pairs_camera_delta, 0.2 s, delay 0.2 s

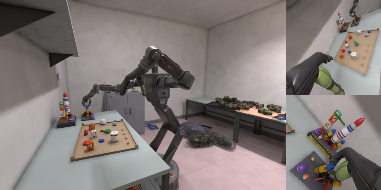R -601 116 1395, -10 96 25, -83 6 -55, 16, tips 14 30 124, 24 61 126, 6 61 125, -10 43 56, -22 41 51. L -49 -8 687, -1 99 16, 96 5 -26, 96, tips 15 12 123, 21 -106 124, 4 -106 125, -13 -107 122, -28 -104 102. Base. Camera 459, 0 -99 -15

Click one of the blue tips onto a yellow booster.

R: position x=+1 y=+6 z=+1 rotation rx=-0.9 ry=-0.1 rz=+0.6 grip=-15 thumb thumb_x=+3 thumb_y=+17 thumb_z=-5 index index_x=-2 index_y=-11 index_z=-4 middle middle_x=+0 middle_y=-7 middle_z=-3 ring ring_x=+0 ring_y=+0 ring_z=+0 little little_x=+1 little_y=-1 little_z=+1 | L: position x=+0 y=+0 z=+0 | base forward=+0 left=+0 turn_left=+0.0
